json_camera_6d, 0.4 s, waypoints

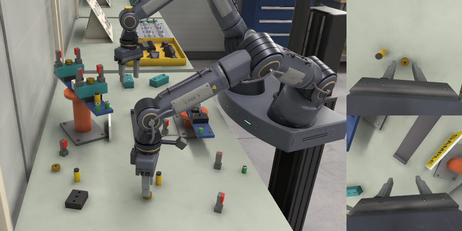R -171 -150 1459, -4 89 45, -64 33 -70, 62. L -71 196 1037, -4 89 45, -10 44 -89, 44. Base. Camera 1536, 4 -89 -45
{"right": {"position": [-0.171, -0.150, 1.459], "rotation": [0.771, 0.318, -0.552, -0.636, 0.326, -0.699], "gripper": 0.062}, "left": {"position": [-0.071, 0.196, 1.037], "rotation": [0.994, 0.083, -0.072, -0.101, 0.442, -0.891], "gripper": 0.044}, "base": [0.000, 0.000, 0.000]}

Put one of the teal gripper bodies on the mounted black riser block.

{"right": {"position": [-0.204, -0.195, 1.598], "rotation": [0.548, 0.400, -0.735, -0.836, 0.216, -0.505], "gripper": 0.062}, "left": {"position": [-0.071, 0.196, 1.037], "rotation": [0.994, 0.082, -0.072, -0.101, 0.442, -0.891], "gripper": 0.044}, "base": [0.000, 0.000, 0.000]}
